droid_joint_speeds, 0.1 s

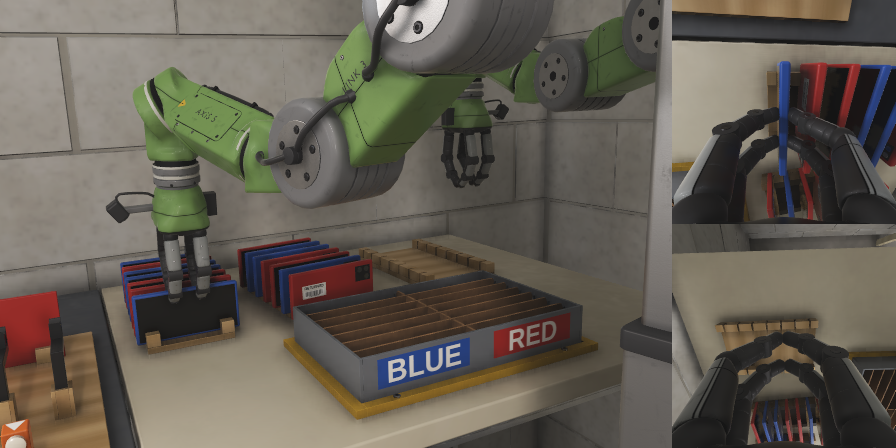R joints 19 -17 81 48 122 146 -65, 472 -333 171, 0 0 -100, -98 22 0, 0, tips 18 -8 146, 18 5 146, -18 7 146, -18 -6 146. L joints 5 -16 54 67 45 -124 -155, 499 227 78, 11 -3 -99, 97 -23 11, 5, tips 18 10 146, 18 -11 146, -18 -11 146, -18 10 146. Torso joints 813. Base. Camera -255 531 317, 78 -59 -20, -61 -79 -4

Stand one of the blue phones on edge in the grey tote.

[0.00, 0.00, 0.00, 0.00, 0.00, 0.00, 0.00, 1.00, 0.000, 0.000, 0.000, 0.000, 0.000, 0.000, 0.000, 0.000, 0.000, 0.000, 0.000, 0.000, 0.00, 0.00, 0.00, 0.00, 0.00, 0.00, 0.00, 1.00, 0.000, 0.000, 0.000, 0.000, 0.000, 0.000, 0.000, 0.000, 0.000, 0.000, 0.000, 0.000, 0.000, 0.000, 0.000, 0.00]
